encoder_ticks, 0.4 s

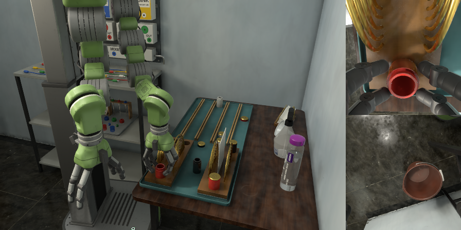R joints 70 -32 84 62 116 152 -15, 202 -536 154, 0 0 -100, 48 88 0, 126, tips 18 -74 147, 18 74 147, -18 74 147, -18 -74 147. L joints -64 42 -1 57 138 121 12, 330 -305 61, 0 0 -100, 98 -18 0, 32, tips 19 24 146, 18 -24 147, -18 -23 146, -18 24 146. Torso joints 660. Base. Camera 511 -1138 698, -14 88 -45, 99 16 -1
2847,1683,3004,2758,3369,3783,1873,126,18,-74,147,18,74,147,-18,74,147,-18,-74,147,1324,2529,2041,2692,3622,3427,2182,32,19,24,146,18,-24,147,-18,-23,146,-18,24,146,660,0,0,2048

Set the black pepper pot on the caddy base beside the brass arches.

2847,1683,3004,2758,3369,3783,1873,126,18,-74,147,18,74,147,-18,74,147,-18,-74,147,1325,2522,2066,2712,3584,3491,2166,31,19,24,146,18,-24,147,-18,-24,146,-18,25,147,660,0,0,2048
